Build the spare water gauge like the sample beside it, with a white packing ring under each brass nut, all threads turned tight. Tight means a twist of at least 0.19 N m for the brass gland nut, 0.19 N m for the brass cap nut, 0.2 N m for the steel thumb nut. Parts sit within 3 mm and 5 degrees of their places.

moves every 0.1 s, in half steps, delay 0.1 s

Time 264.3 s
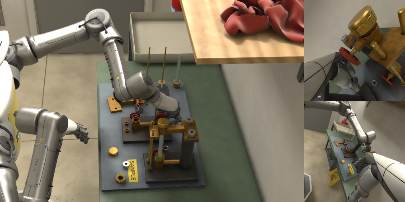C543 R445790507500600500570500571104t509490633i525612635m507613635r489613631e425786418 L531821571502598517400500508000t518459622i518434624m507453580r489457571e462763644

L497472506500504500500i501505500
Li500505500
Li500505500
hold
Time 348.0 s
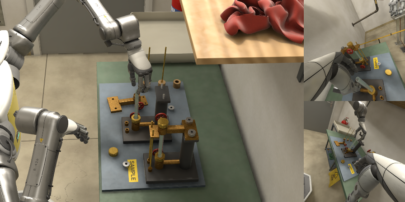C543 R445790508500600500570500571104t509490633i525612635m507613635r489613631e425786418 L502798593497600496442502582032t515473635i526426636m507425635r489457571e428741680

hold
hold
L497482502500498500500t500502500i500498500m500498500
L498464504500494500500t499505500i500494500m500495500e493482492
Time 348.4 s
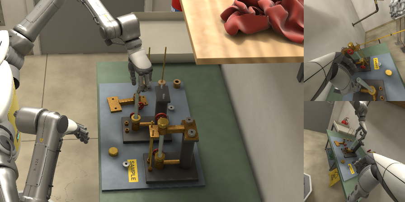C543 R445790508500600500570500571104t509490633i525612635m507613635r489613631e425786418 L502797593497600496442502581032t515473635i526426636m507425635r489457571e429740680

L496458505496474505500t499506500i500493500m500494500e480468489
L496466505493452508500m500495500e470460487
L496486505490438510500e466456485
L495506507487432510500
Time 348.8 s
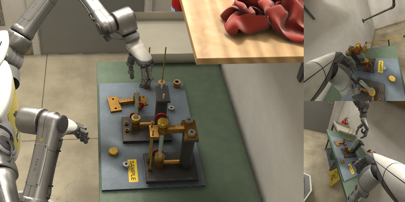C543 R445790508500600500570500571104t509490633i525612635m507613635r489613631e425786418 L502790594494599491423501564044t514479635i526419636m507419636r489457571e424734678

L495516507485428506500
L493518508484426504500
L492518507483426503500
L491520505482428501500
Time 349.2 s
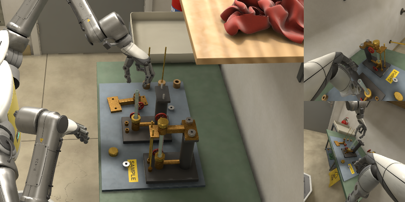C543 R445790508500600500570500571104t509490633i525612635m507613635r489613631e425786418 L501793594498597477401501515045t514479635i526418636m507418636r489457571e417725674

L491520505481428499500
L491520505482426497500e512488472
L488532507484426496500e523490464
L485550506485430495500e538498458
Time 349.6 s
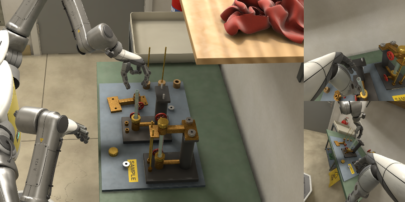C543 R445790508500600500570500571104t509490633i525612635m507613635r489613631e425786418 L500798595515593468408501461045t514479635i526418636m507418636r489457571e417722670

L488584507487442494500e564526468
L489610509493460495500e590564488
L493616508496480498500e595592508
L498604504e582600518
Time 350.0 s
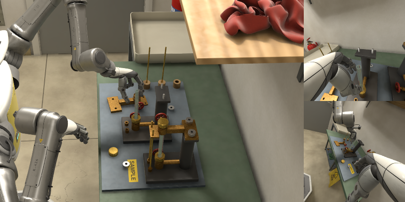C543 R445790507500600500571500571104t509490633i525612635m507613635r489613631e425786418 L499820596531590469429500429045t514479635i526418636m507418636r489457571e434733665

L497576502e558590520
L496548500e536568519
L496522500e519538510
hold
